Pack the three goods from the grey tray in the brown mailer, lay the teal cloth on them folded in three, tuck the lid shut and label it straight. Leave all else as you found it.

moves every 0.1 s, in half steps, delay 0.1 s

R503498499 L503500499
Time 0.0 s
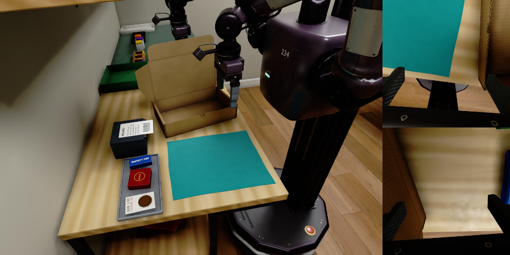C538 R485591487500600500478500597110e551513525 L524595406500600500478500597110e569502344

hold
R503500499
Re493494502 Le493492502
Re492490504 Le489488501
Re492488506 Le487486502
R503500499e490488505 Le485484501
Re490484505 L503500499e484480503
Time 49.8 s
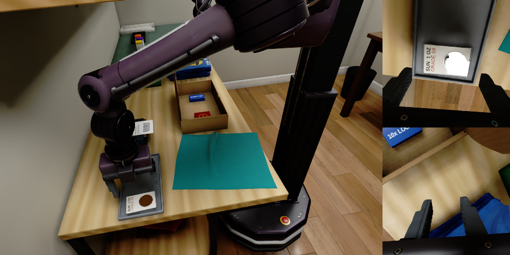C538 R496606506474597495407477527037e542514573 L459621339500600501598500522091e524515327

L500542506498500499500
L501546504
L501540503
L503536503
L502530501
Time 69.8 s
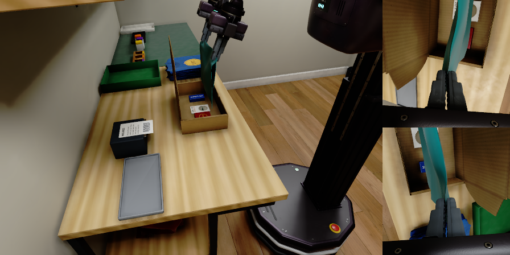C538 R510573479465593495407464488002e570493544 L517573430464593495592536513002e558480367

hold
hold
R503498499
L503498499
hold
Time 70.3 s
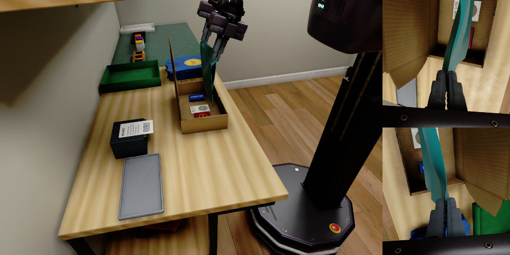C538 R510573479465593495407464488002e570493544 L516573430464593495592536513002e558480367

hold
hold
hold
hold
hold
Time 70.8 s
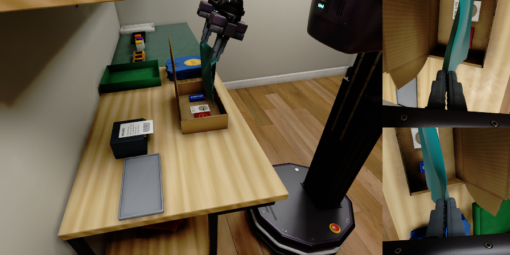C538 R510573479465593495407464488002e570493544 L516573430464593495592536513002e558480367

hold
R503526499499498502500e491522501 L503528499499500502500
R501556498501498504500e485542508 L501558496499498504500
R494578500500500506500e481552507 L495578496498498506500
R484584497498500506500e479554502 L486582498498500506500
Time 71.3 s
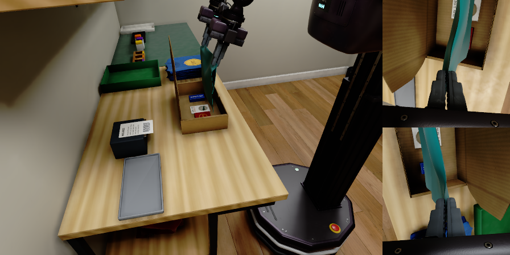C538 R510579478463593495408463487002e569497545 L517580430463593495592537513002e556483369

R468574494498500506500e473546493 L469576492500500506500
R451560491500500506500 L451562489500500506500
R443554488500498506500 L443554488500500506500
R440554489500500506500 L441554488500500506500
R440554489498500506500 L440554489
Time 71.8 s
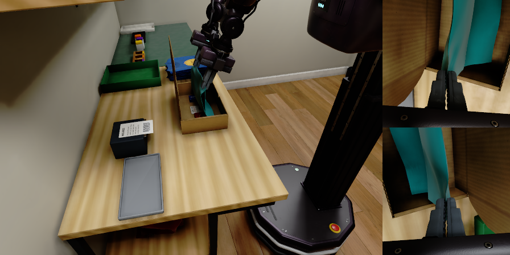C538 R497601477459591494410458487002e558509540 L504601428458591493590542513002e550498374

R447552489498500506500 L448552492501500504500e486562506
R482546496499500502500 L484546497499500502500
R523538501501500496500e496526499 L523540499501500496500
R553532506501500492500 L553534506502500492500
R565534508502500488500 L567536509502500488500
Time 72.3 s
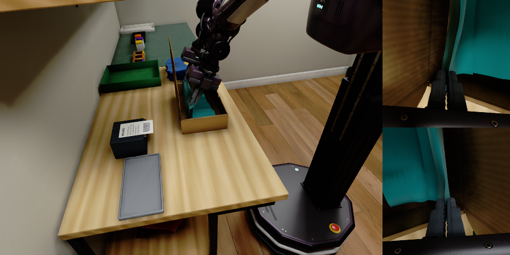C538 R490614476458591494410458487002e554514537 L497614427458591494590542513002e548507375

R556540507502500488500 L559542506502500488500
R545548504501498490500 L545548504501500490500
R535548503501498490500 L535548503501500490500
R529544503502500492511 L529544503502500492511
R520526502 L518526502501500496500
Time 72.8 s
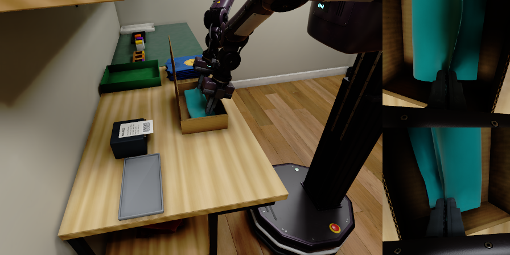C538 R504626478468594495407467486002e555519538 L511626429468594495594533513002e547515375

hold
hold
hold
hold
hold
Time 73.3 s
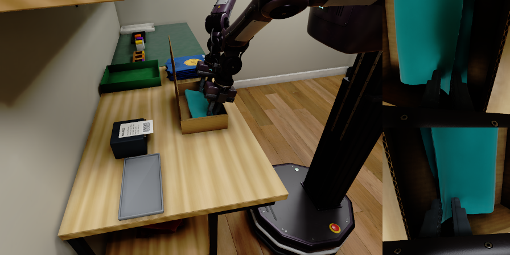C538 R506630478469595496406469486013e555520538 L513630430469595495594531513013e547517376

hold
hold
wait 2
R501498496
hold
hold
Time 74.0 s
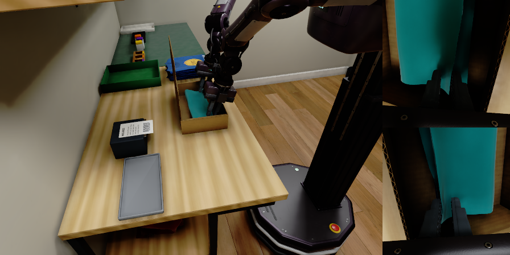C538 R506630478469595496406469486013e554520537 L513630430469595495594531513013e547517376

hold
R513496500502500486500 L513496498504500487500e499496496
R522494503503502471500 L523494501507502473500
R525492502504502468500 L527492502505502470500
R527486502504500474500 L529488501504500474500
R515458500502500492500 L515460500501500490500
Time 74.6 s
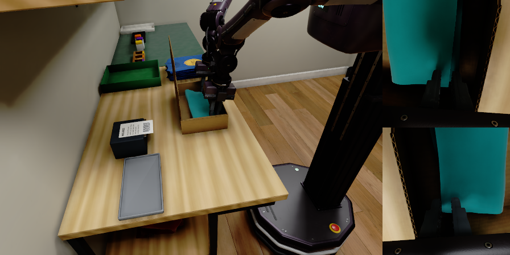C538 R510629479485599498402485487013e552519534 L517629430485599498598515513013e547517374

R499430497499500510500 L499430497499500510500
R484410497497500522500 L485410495497500524500e506442487
R473406500496500526503 L474406490498500527503e510436488
R469418505492500518500 L472418483505500518500
R473436512490498505507 L476436476514502509506
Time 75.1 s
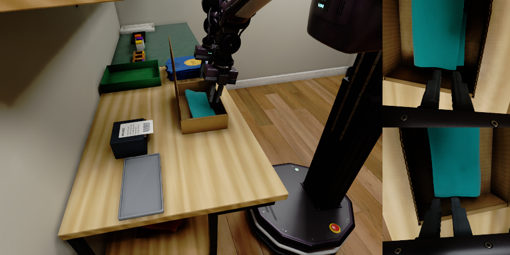C538 R508610479476597496404476487013e558513540 L515610429476597498596524513013e549504369

R475446519485498493500 L482448471523504501500
R477454526481498486504 L488454467530504493511
R480456529480496483500 L491456463533504489500
R481456532480496483504 L491456463535504490504
R481456534481496481500 L491456462535506490500
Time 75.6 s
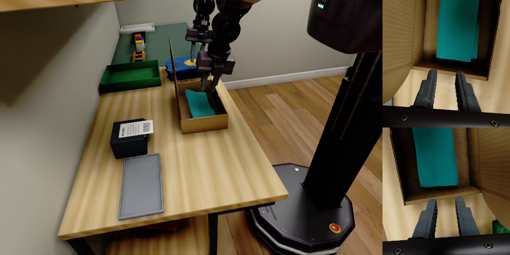C538 R500595485483597481403480488024e566511547 L509595421477595520597520516024e555499345

R479456533481496481505 L491456462533506489504e542508427
R478456531482496484500 L489456463533504489500e540508441
R478460531482496484503 L485458462532504491504
R471464524482498484500 L479466462530504493500
R462468515486498485500e447468450 L471474459524504491500
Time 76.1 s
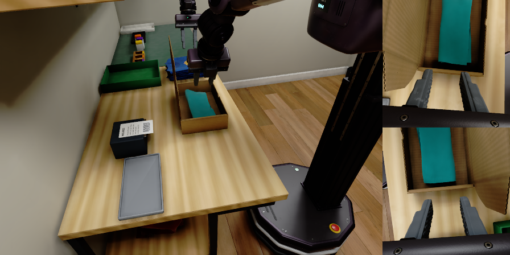C538 R493583496501592461401496487036e562508544 L505582410488584552599505515036e569503323

R443474507e436462431 L450488453514502494500
R425478504e428474416 L433500447
R431488499500500500500e431492413 L437504455
R447492496e444498419 L451504468
R473494498 L476504482
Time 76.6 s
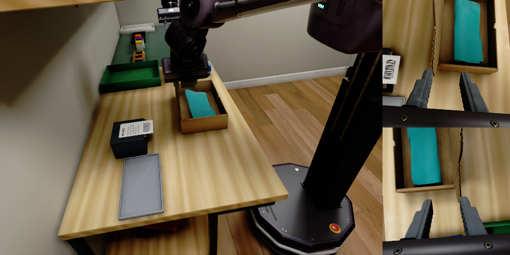C538 R477577497507590456401501486036e549502528 L491580399492579560599500514036e566504325

R496494499
hold
hold
hold
hold
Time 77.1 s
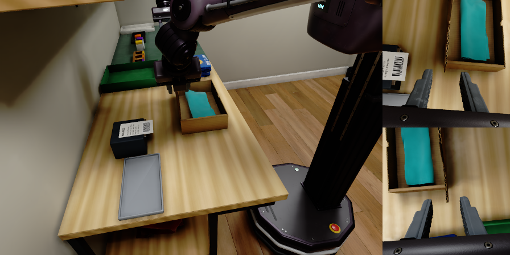C538 R473576497506590456401500486036e546502523 L488581397491580560599500514036e565504327

R503502497 L501502498
R505502497 L501502498
hold
hold
R505498497
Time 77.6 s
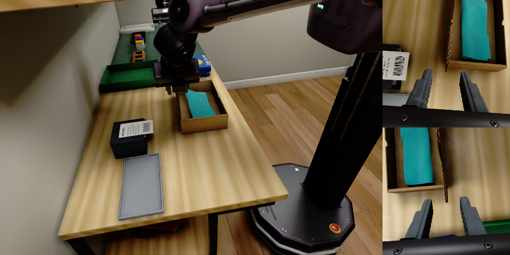C538 R473577497506590456401500486036e545502523 L487582397492580560599500514036e565505327

hold
R504508493 L503506505
R507524485 L501520517
R509538480 L500534527
R508546475 L498540533
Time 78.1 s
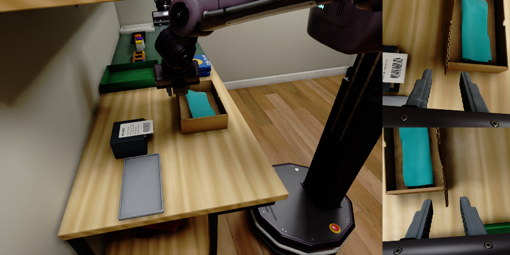C538 R473582494506590456401500486036e545505524 L487586400492580560599500514036e563507329

R508546475 L498540533
R509542478 L499538529
R507528483 L502526520
R507512492
hold
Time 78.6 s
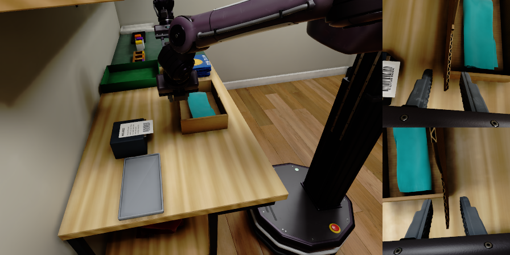C538 R474592490507590456401500486036e545510525 L486594407492580560599500514036e559512333

L503498499
R503496497502500501494 L503500499500502500494
L503500499
hold
R504498499499500502494 L503498497499500502494
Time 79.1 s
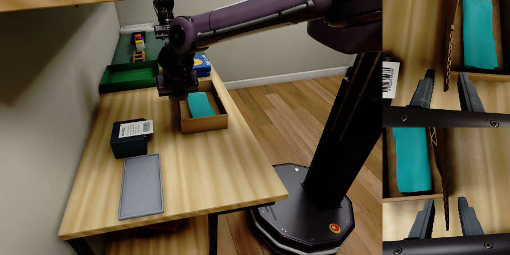C538 R474592490506590457401500486030e545509525 L486594407492580560599500513030e559512333

hold
R505498497500500500494 L504498499500498500494
hold
R505498497500500500494 L503498499500500500494
R504498499
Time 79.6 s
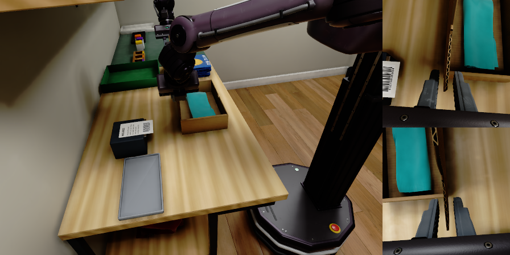C538 R474592490506590457401500486013e545510525 L486594407491580559599500514013e559512333

R503498499500500500496 L503498499500500500496
hold
R505498497500500500497 L503500499500500500497
hold
R504498499500500500497
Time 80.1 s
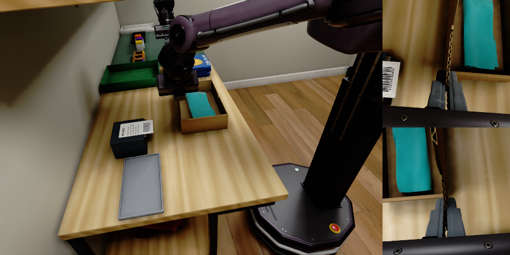C538 R474592490506590457401500486003e545510525 L486594407492580559599500514003e559512333

hold
L503500497500500500497
R503498499500500500504
hold
L503500499500500500504
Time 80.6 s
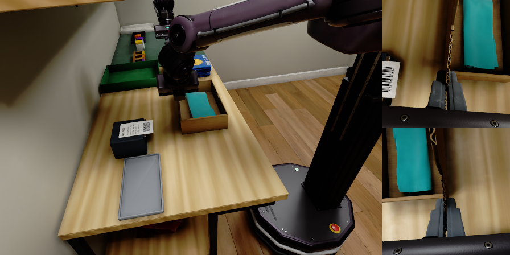C538 R474592490506590457401500486002e545510525 L486594407492580559599500514002e559512333

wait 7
R504496499
hold
hold
R510496501499518504500 L511500499501482503500
R516498501498536506500 L518502502500464506500e527510460
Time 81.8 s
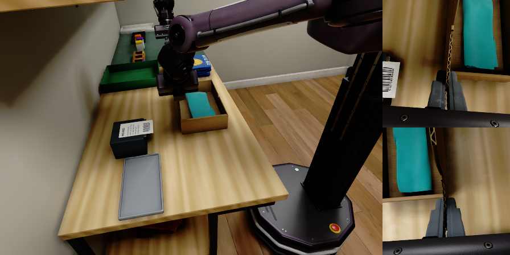C538 R474592490505590457401500488002e545510525 L486594407491580559599500515002e559512333

R521498500498544508500e553520565 L524502503502454507500e533512456
R521498500496548507500 L524502503502452507500
R519498500494550506500 L522504505502450507500
R520500498494550506500 L521504507504450508500
R520498496493550508500 L521504507504450508500
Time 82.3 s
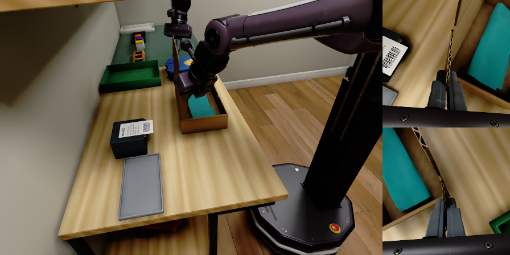C538 R479592490480589458405494531002e561515543 L492594409460578549583507556002e567515322

R520498496493550508500 L520504509504452508500
R520498496491550508500 L520506510503452509500e486516512
R519500493491548510500 L520506510505452510500e480512523
R519502493491548510500 L520508510505452510500
R521502494489548509500 L519508512505452510500
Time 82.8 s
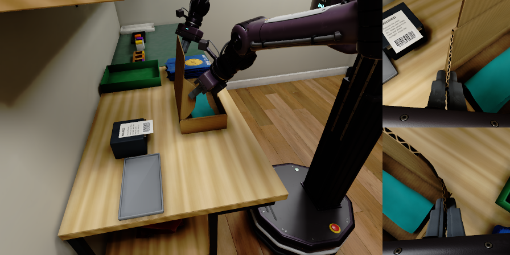C538 R484593489455583468430490571002e575519552 L497596412435571528548509587002e566519323

R521504494488546511500 L519510512506454513500
R519504492488544513500 L517510512508454515500
R521506492486546512500 L517510514510454516500
R521506492485546514500 L516510516512456516500
R519508493485544514500 L514512515511456518500
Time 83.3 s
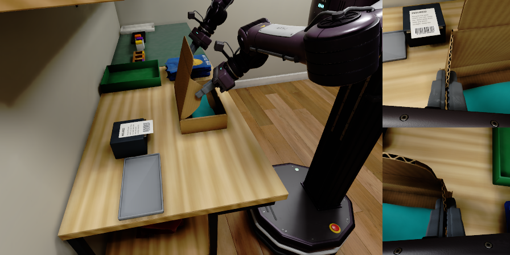C538 R490595487435574483469495595002e582521555 L501598416420559500504505600002e559535336

R519508493483538515500 L515514511510458520500
R521512494488524519500 L519516506508474521500
R522516497493510523500 L520518504501488523500
R523516499495504523500 L518520502498494525500e473468525
R523516499495502523500 L520520502498496525500e472466529
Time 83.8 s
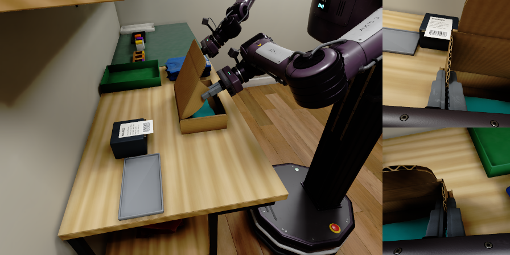C538 R495599486418556492493504600003e585525556 L506602419410539482479496598002e558551350

R521518500496502526500 L519522500496498526500e475472540
R520520502496502526500 L516524501496500526500e478480550
R518516504497502522500 L513520500497500524500e483488547
R510506501500502513500 L509512499e492494527
Le498498508
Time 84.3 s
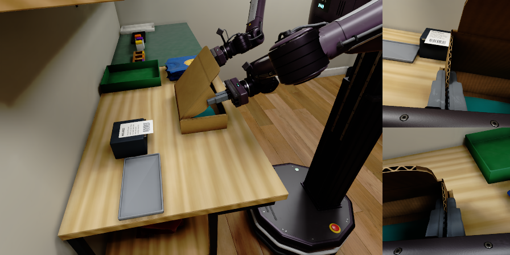C538 R500604487408537491492505600002e579533553 L509607420404519481480494598002e553546360

hold
hold
L503500497500498500500
R500498500500502500526
hold
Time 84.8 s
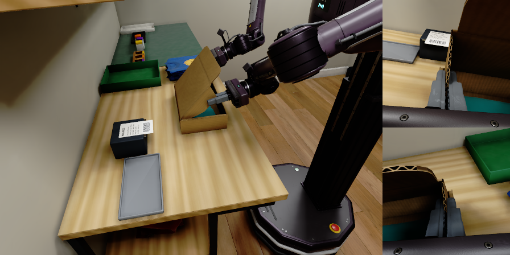C538 R500604487408537491492505600002e579533553 L510607420404519481480494598002e553545360

hold
hold
R502496501500502500500
hold
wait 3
L501500498500500500500
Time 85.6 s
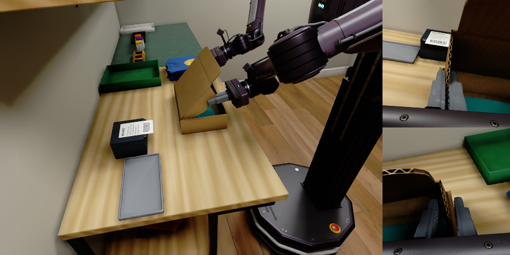C538 R500603487408537491493505600028e580533553 L510607420404519481479495598002e553546360

hold
R521492500502498501500
R546480506504494499500
R551472516504488499500
R540468527504482501500
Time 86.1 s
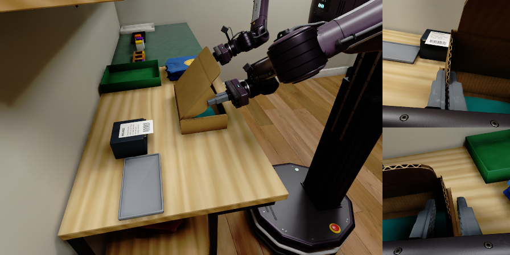C538 R506601488408538489490504599028e583531555 L510607420404519481480495598002e553546360

R498472539499474502500
R451478547494466500506
R427476540492460493500
R422468521492458487526
R433458487497460478500
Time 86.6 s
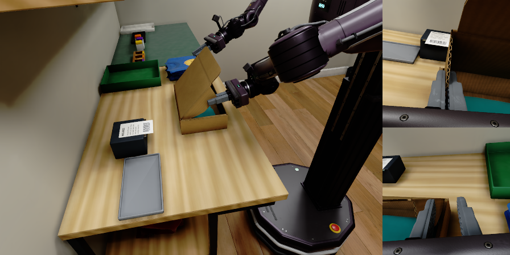C538 R497593498416538461461508592033e603519560 L510607420404519481480495598002e553546360

R449452450501462469531
R465452426507464464500
R483458415512464464510
R501470418521468467500
R514482429534472471508
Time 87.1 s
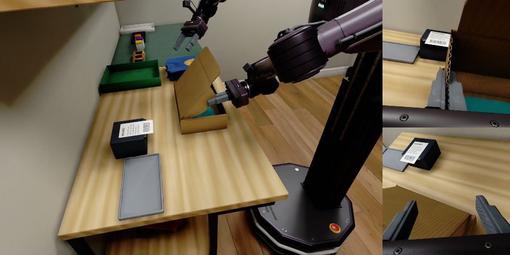C538 R486581483449561439436520574078e590521558 L510607420404519481480495598002e553546360

R524490432542472473500
R530494432542470473507
R536494434541470475500e389466427
R538494434543472476507e394456412 Le501502503
R540496435543472476500e399444395
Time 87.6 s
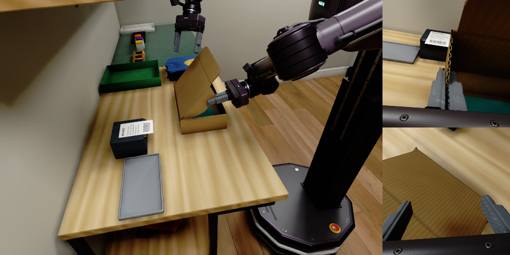C538 R493578462486591462420512558100e557514540 L509607420404519481480495598002e553545361

R540498439541472475500e416430383
R540504460529480482500e451442417
R542524486e489476475
R544538501e506490506
R540542506500500500500e509492511
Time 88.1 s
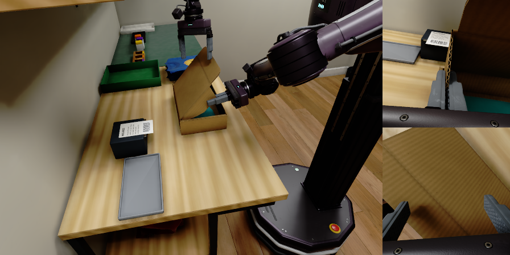C538 R504583453502598481413511549100e547502525 L509607419404519481479495598002e553546360

R528548505
R516558501
R497560497
R480556496
R480538496
